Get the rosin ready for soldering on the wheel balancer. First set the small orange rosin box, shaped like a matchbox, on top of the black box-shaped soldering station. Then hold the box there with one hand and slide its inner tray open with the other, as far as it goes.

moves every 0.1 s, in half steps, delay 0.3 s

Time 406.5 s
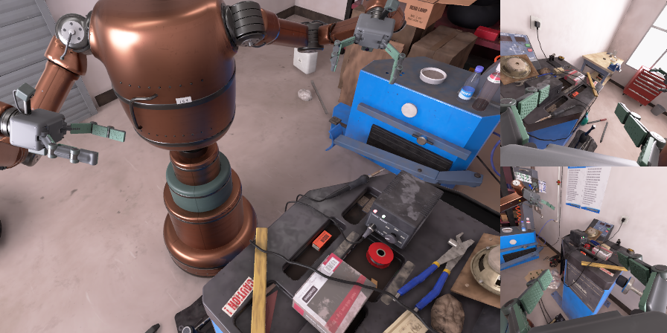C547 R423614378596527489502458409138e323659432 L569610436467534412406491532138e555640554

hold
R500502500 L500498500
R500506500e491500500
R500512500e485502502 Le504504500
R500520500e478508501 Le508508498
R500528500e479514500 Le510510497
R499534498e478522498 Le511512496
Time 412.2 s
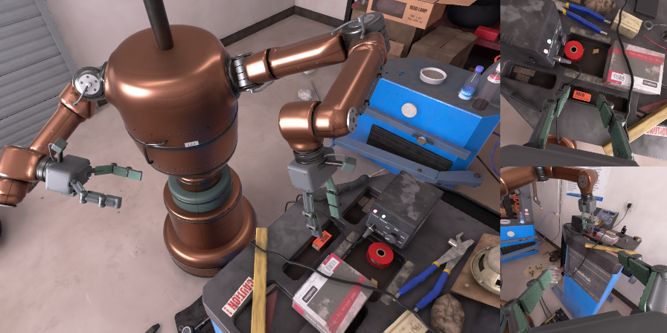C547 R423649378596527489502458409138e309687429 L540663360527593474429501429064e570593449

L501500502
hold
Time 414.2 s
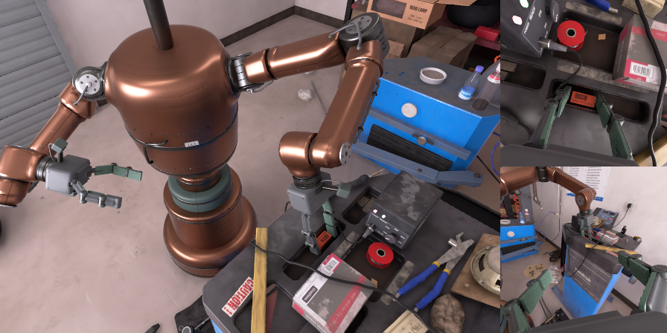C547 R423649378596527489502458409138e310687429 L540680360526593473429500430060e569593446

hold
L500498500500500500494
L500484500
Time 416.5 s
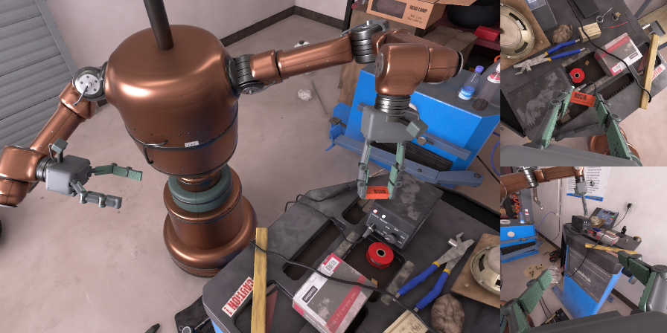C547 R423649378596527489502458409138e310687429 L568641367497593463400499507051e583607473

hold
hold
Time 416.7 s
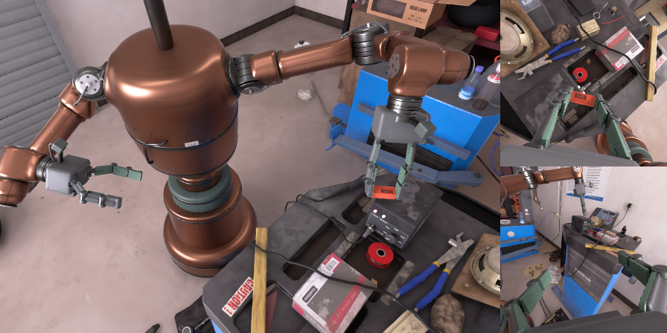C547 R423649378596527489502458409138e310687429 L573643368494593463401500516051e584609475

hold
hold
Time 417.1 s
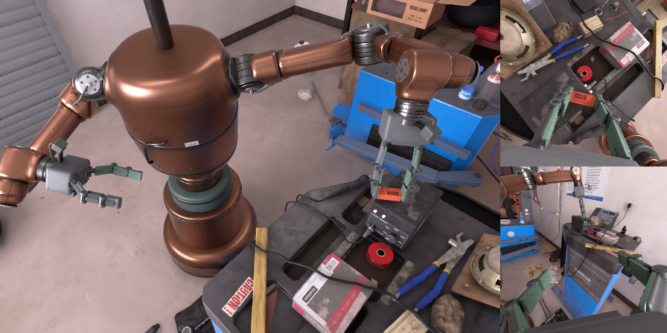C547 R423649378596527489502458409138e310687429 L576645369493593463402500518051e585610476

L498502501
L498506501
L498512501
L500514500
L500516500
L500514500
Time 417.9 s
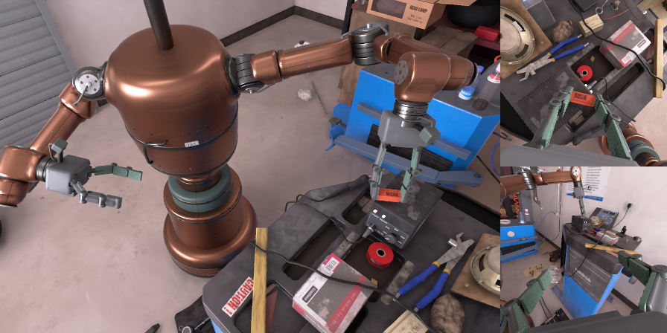C547 R423649378596527489502458409138e310687429 L576647369494593463402500518051e585611477

L501516502
L500500500
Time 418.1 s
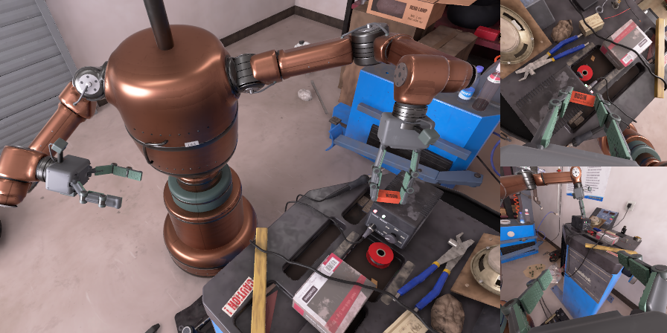C547 R423649378596527489502458409138e310687429 L576648369493593463402500518051e585611477

hold
hold
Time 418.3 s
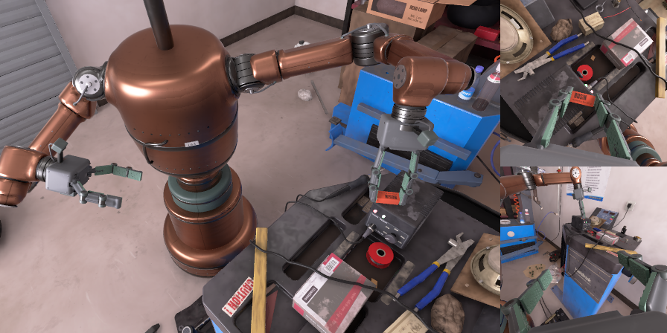C547 R423649378596527489502458409138e310687429 L576649369494593463402501518051e585611477

hold
hold
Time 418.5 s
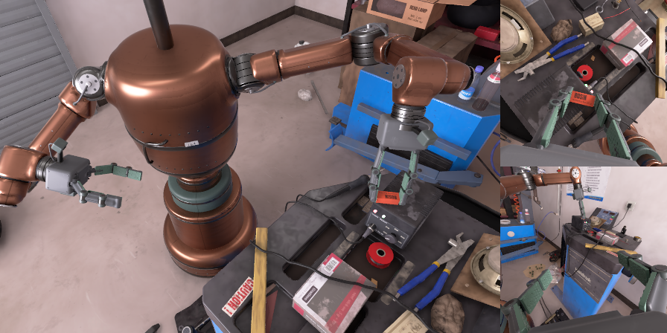C547 R423649378596527489502458409138e310687429 L576649369494592462402501518051e585611477

hold
L501500502500500500525
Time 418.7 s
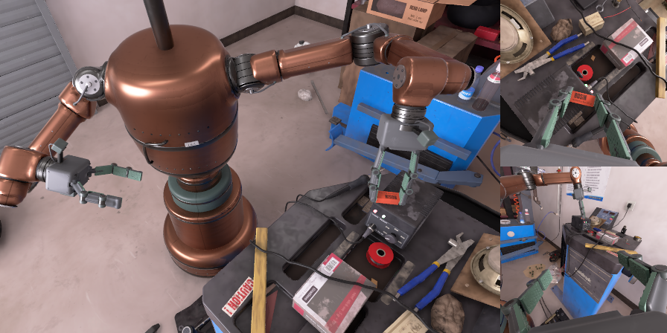C547 R423649378596527489502458409138e310687429 L576649369494593463402500518051e585611477

hold
hold
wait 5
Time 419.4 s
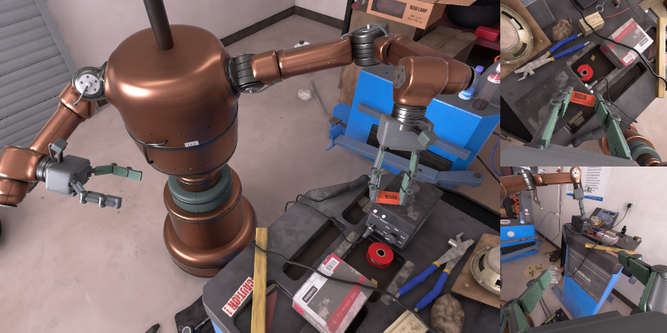C547 R423649378596527489502458409138e310687429 L576649369494593463402500518051e585611477

hold
hold
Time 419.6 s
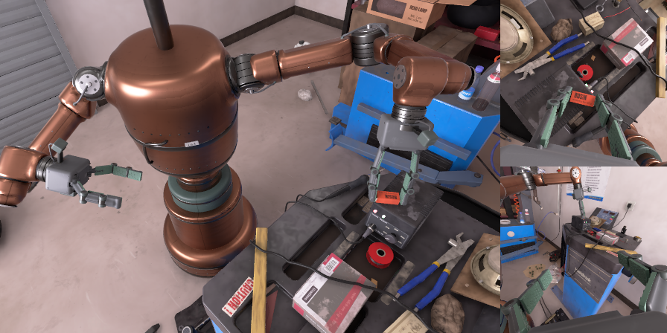C547 R423649378596527489502458409138e310687429 L576649369494593463402500518060e585611477

R501500502500500500460
R514500501502500499460 L498496501501494502500
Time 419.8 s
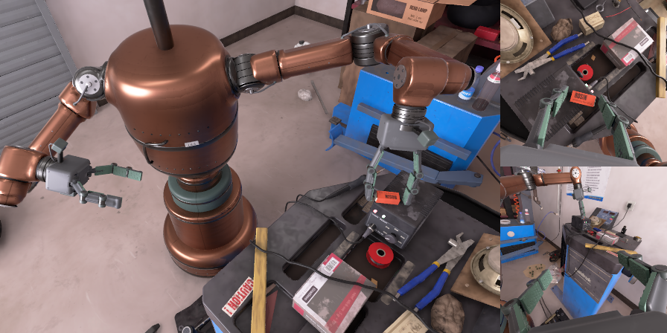C547 R423649378596527489502458409138e310687429 L576649369494593463402500518076e585611477

R532498500503502501460 L498492501501484502500
R564498499505504502460 L501488502501472502500
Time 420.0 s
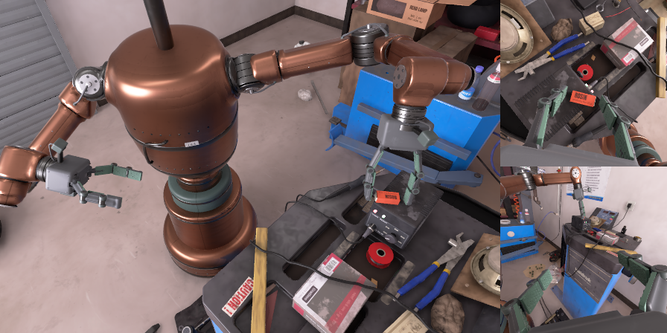C547 R423649378596527489502458409138e310687429 L576649369494593463402500518076e585611477

R590496497508506502460 L501488502502464499500
R615496497513506502460 L501488502502456499500
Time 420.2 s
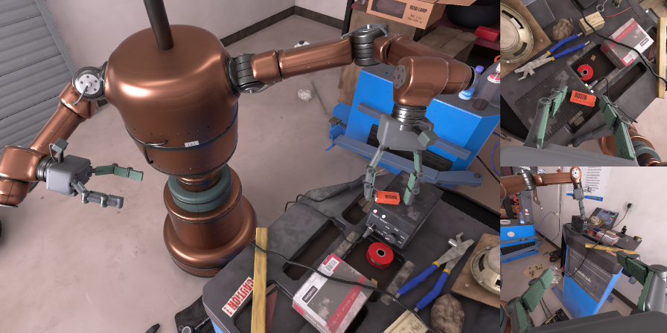C547 R424649378596527489502458409131e310687429 L576649369494593463401500517076e585611477

R631496497514506504460 L500492500502452499500
R640496497515508503460 L498494501500450500500
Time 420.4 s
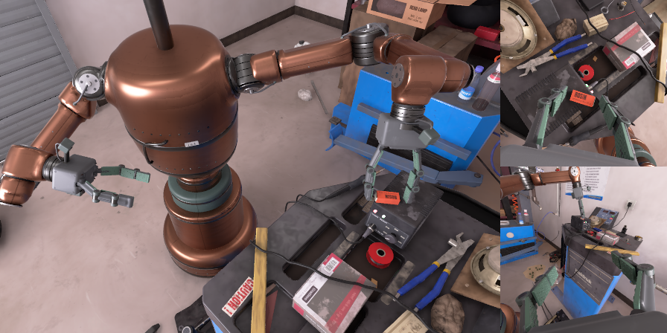C547 R428649378595528489501459409114e311686427 L576648369496593463400499509076e585611477

R646496498515508503460 L501496502501450502500
R646496498515508503460e605468413 L501498502501450502500
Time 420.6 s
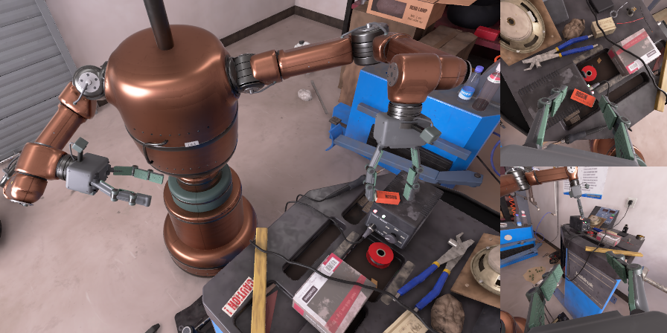C547 R437649378595529488500462407096e315684421 L576647370501593463400500498076e585610477

R646494498515508503460e614468417 L501498502503450501500
R646496498515508503460e621468425 L498498501502450499500
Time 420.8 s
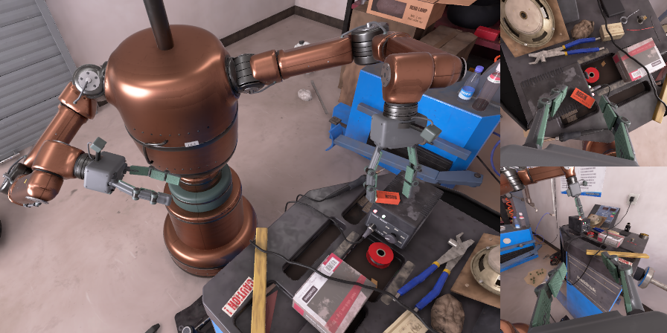C547 R448648377594530488499466406078e320682414 L576646369506593464401500484076e584610476

R648496497515510503466e625466432 L498498501502450499500
R648496497514510504500e630464441 L498498501500450500500
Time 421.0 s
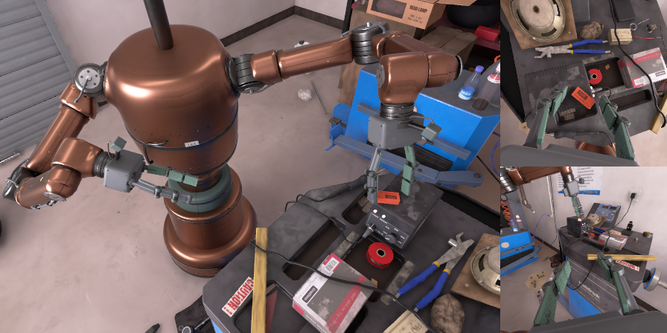C547 R460648377594532487497470405060e328679407 L576646370510593465404499471076e584609475

R648494497514508504500 L501498502500450500500
R647494495514508504500 L501498502501450502500
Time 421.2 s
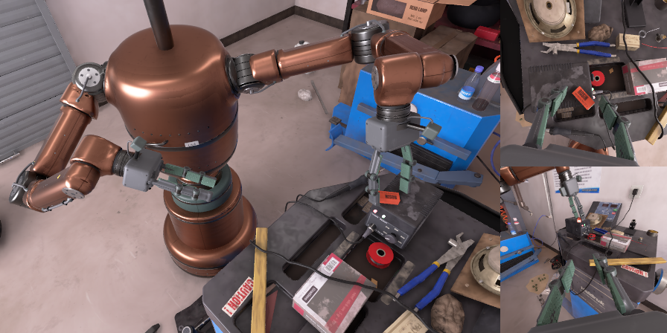C547 R471648377593533487495474403042e337677401 L576646370514593467409500458076e584608474

R646496498515508503500 L503498501501450502500
R646496498515510503500 L500498500501452502500
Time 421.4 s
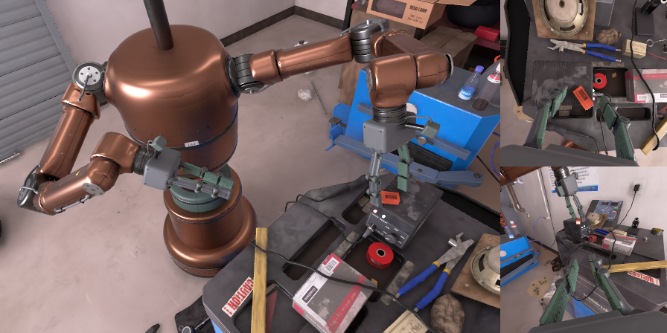C547 R482648376593534486493478403024e347674396 L576646370519593470415500447076e583606472

R646496498515510503500 L500498500502452499480
R648496497515510503500 L500498500502450499500
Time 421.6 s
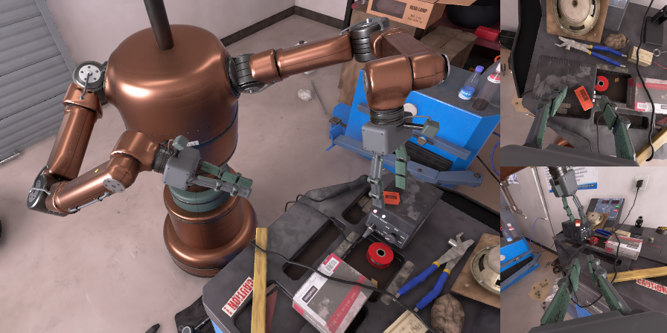C547 R493647376592536486492482402021e357671392 L576646370522594473423499436076e582604471

R647496495515508503500 L500500500502450499500
R647498495515508503500 L502502499500450500500
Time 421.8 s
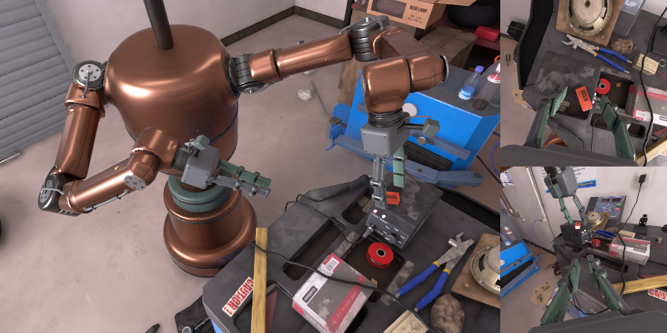C547 R505647376592537485490486402021e367668390 L577646370525594476433499426076e581602469

R645498496514508501500 L502504499500450500478
R638502496513508502500 L502504499501452502500
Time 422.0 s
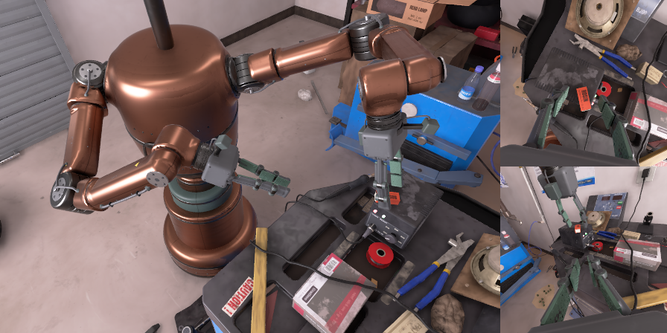C547 R516646376591539485488490401021e378665389 L577646370528594480443500418066e580600466

R628506495510508501500 L500506500501456502500
R612512492507506501500e603472532 L500506500500464500500e489492476
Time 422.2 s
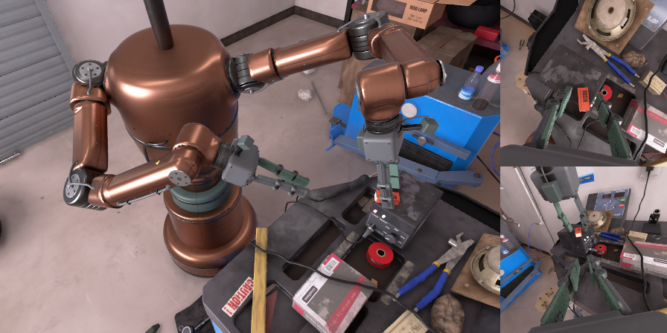C547 R527646375590540485486494401021e388661389 L577646369531594484454500411055e578598464

R598516491504506500500e590480534 L500506500500474500479
R586522490 L500504500500484500500
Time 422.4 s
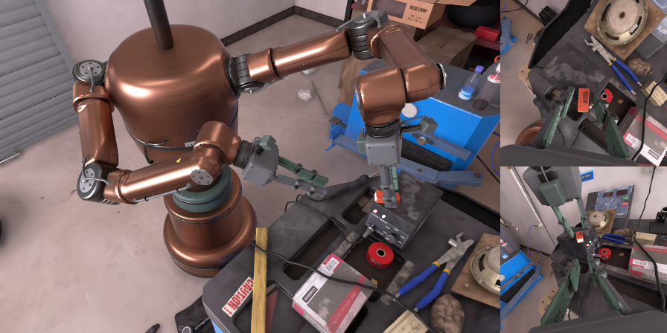C547 R538646375590541485485497401021e398658390 L577647369532594489467500406041e577596461

R578524488
R565524489
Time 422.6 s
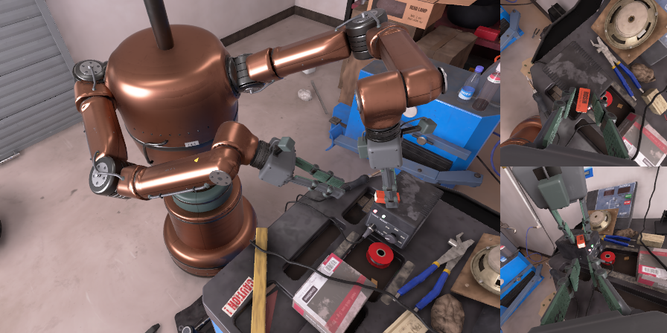C547 R547647374589542484483499401021e407655392 L577647369533594492476500403039e575595459

R548520491
R529512495
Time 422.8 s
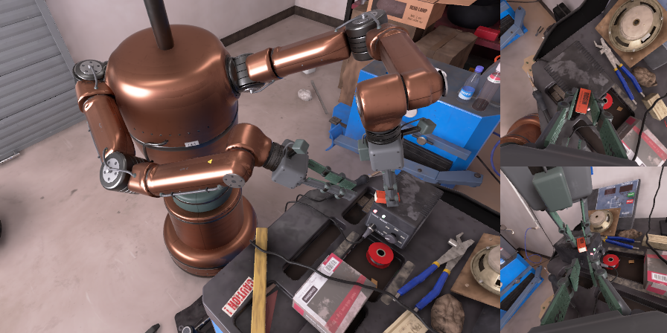C547 R554649373589542484482500402021e413653395 L577648369533594493480500402025e575595458

L498498501500500500496
R503500498500500500500
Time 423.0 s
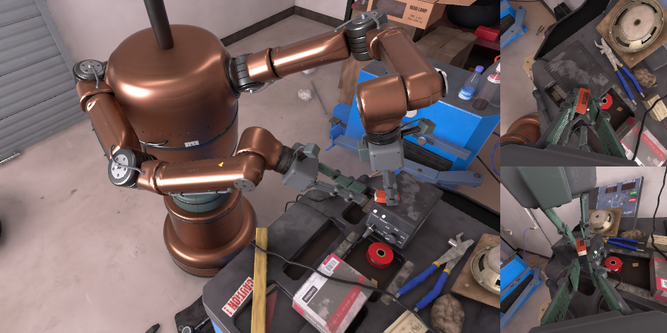C547 R559651373589542484482500402021e418652398 L577648369533594494481500402022e575595458

hold
hold
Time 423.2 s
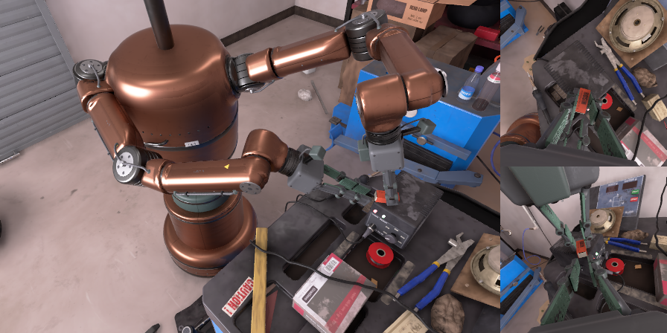C547 R562652372589542483482500402021e421652399 L577648369533594494481500402022e575595457

hold
hold
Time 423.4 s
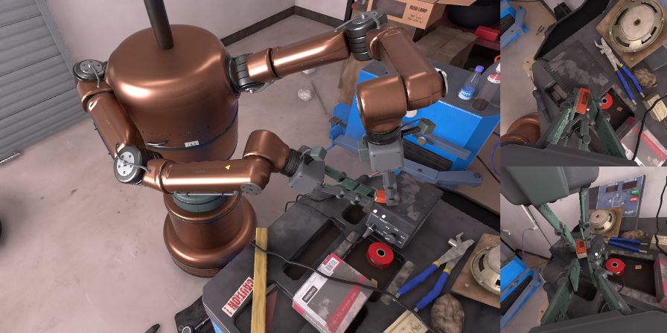C547 R562652372589542483482500402021e422652400 L577648369533594494481500402022e575595457

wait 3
L498498501
R498496501
hold
hold
R506498499
R512500498 L498500501
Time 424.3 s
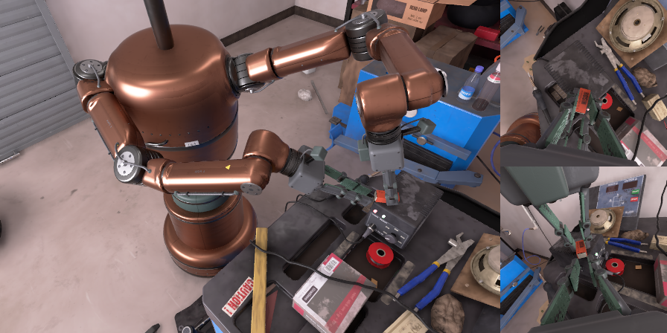C547 R562652372589542484482500402021e422652400 L577648369533594494481500402022e575595458

R517500497
R515500498
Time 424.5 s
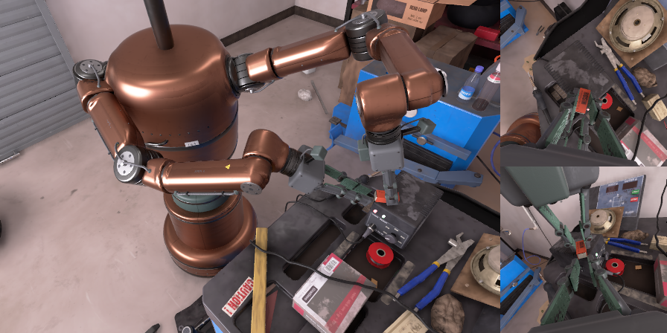C547 R562652372589542484482500402021e422651400 L577648369533594494481500402022e575595458

hold
hold
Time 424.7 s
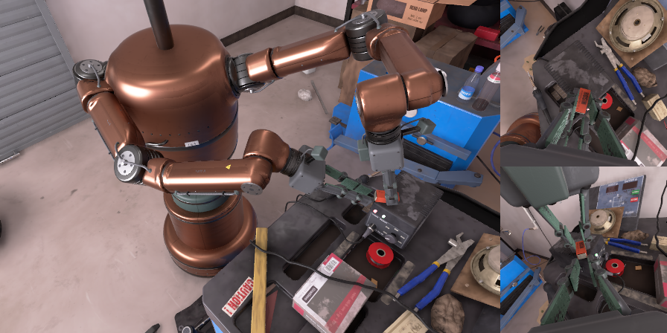C547 R563652372589542484482500402021e423651400 L577648369533594494481500402022e575595458

R502498499
R502498499500500500493
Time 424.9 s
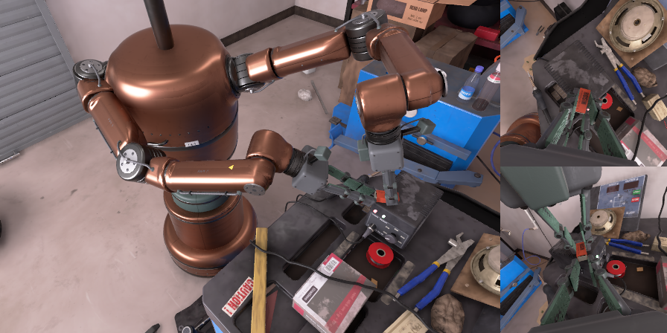C547 R564652372589542484482500402021e424650401 L577648369533594494481500402022e575595458

hold
hold
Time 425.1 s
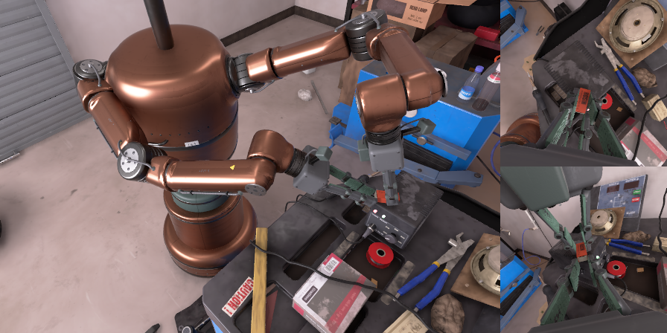C547 R564652372589542484482500402022e424650401 L577648369533594494481500402022e575595458

L497498502500500500500
hold
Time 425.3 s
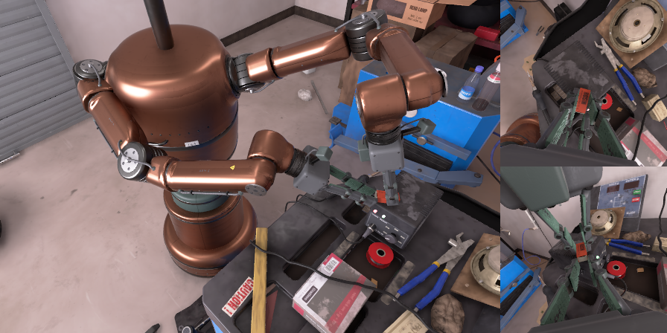C547 R565652371589543484482500402021e425650401 L577648369533594494481500402022e575595458

R500498500502502499506
hold
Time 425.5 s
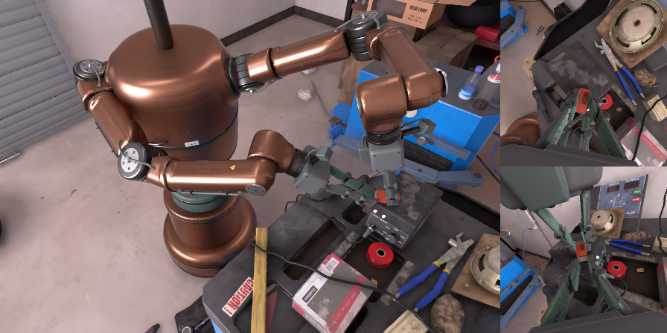C547 R565652371589543484482500402020e425650401 L577648369533594494481500402022e575595458

hold
R500500500500500500500
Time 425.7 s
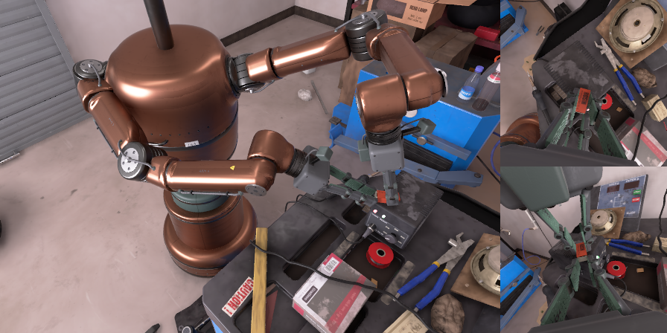C547 R565652371589543484482500402019e425650401 L577648369533594494481500402022e575595458

hold
hold
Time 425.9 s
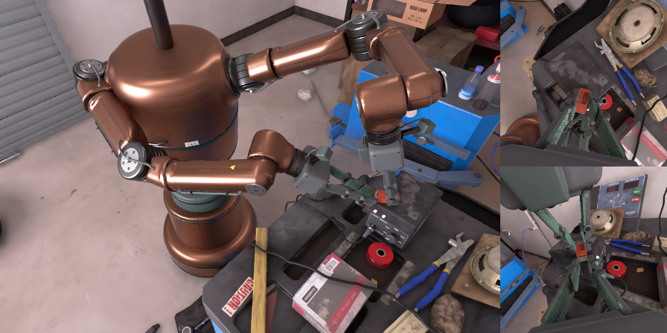C547 R565652371589543484482500402019e425650401 L577648369533594494481500402022e575595457

L497500502
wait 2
R490498503
R480498505
R469498506
R463498507
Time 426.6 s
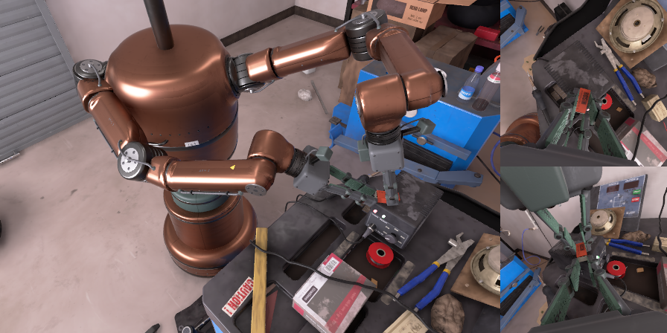C547 R565652371589543484482500402019e425650401 L577648369533594493482500402022e575595458

R460500506
R466500505
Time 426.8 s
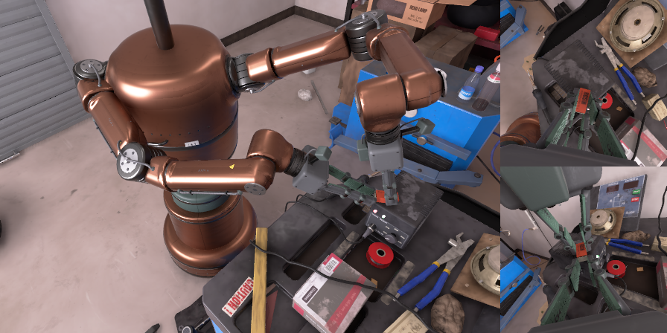C547 R564652372589543483482500402019e424650401 L576648369533594494481500402022e575595458

R475498505
R481498504
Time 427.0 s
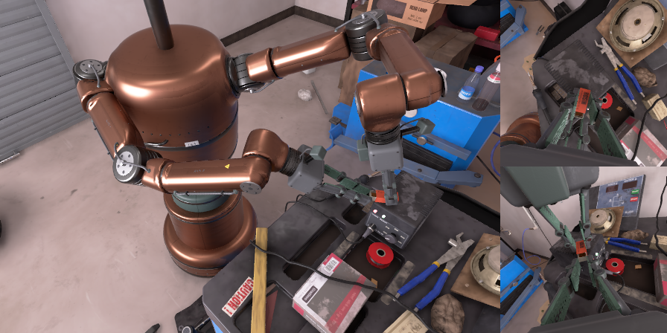C547 R561652372589542483482500402019e422651399 L577648369533594493481500402022e575595458

R488498502
hold
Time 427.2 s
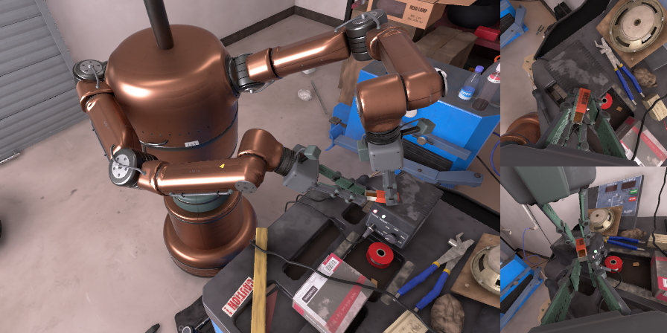C547 R558652373589542484482500402019e419653398 L577648369533594494481500402022e575595458

hold
hold
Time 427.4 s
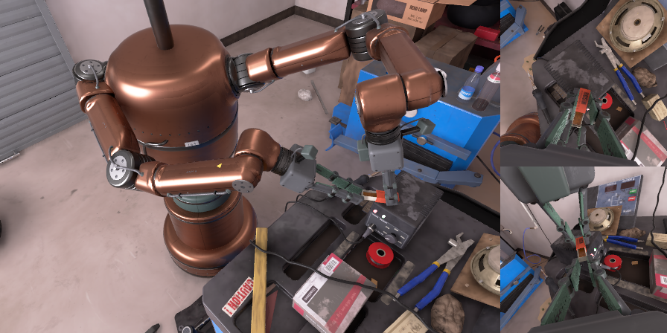C547 R557652373589543484482500402019e417653397 L577648369533594494481500402022e575595458

R498498501500500500515
L499498503
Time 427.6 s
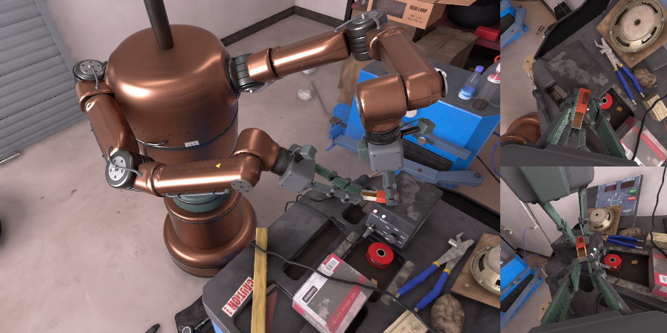C547 R556652373589543484482500402019e417653397 L577648369533594494481500402022e575595458

hold
hold
hold
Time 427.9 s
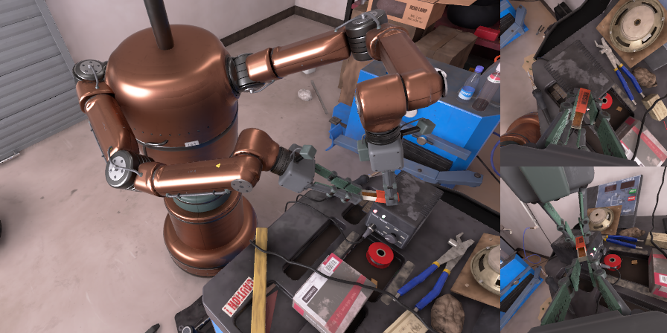C547 R556652373589543484482500402019e417653397 L577648369533594494481500402022e575595458

hold
R497498502499500498526 L500496500
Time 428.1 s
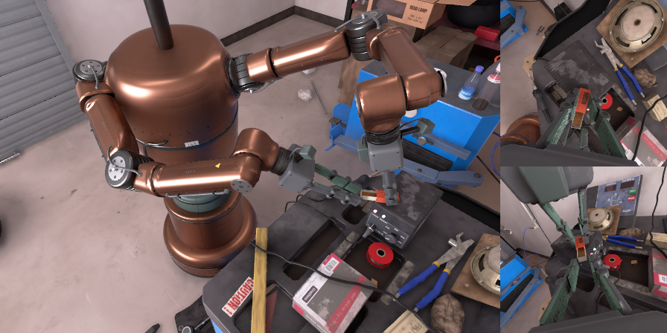C547 R556652373589543484482500402031e416653397 L577648369533594494481500402022e575595458

R484490504 L508498498
R467480507500500500540 L518498495
